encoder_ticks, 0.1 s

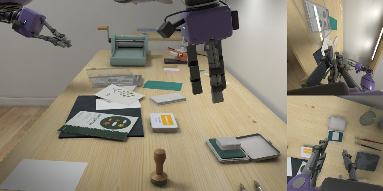R joints 121 112 -81 76 97 -84 36, 580 -640 159, 17 -13 -98, -68 -73 -2, 55. L joints 112 81 -66 139 -134 40 -22, 574 -37 185, 55 -70 -45, 42 -23 88, 5. Torso joints 224. Camera 92 -926 337, 66 67 -34, 71 -70 1
3425,3320,1124,2914,3150,1096,2457,55,3323,2975,1296,3632,522,2507,1800,5,224

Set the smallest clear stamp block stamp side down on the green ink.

3431,3336,1138,2940,3150,1073,2469,55,3324,2974,1296,3632,522,2508,1800,7,224
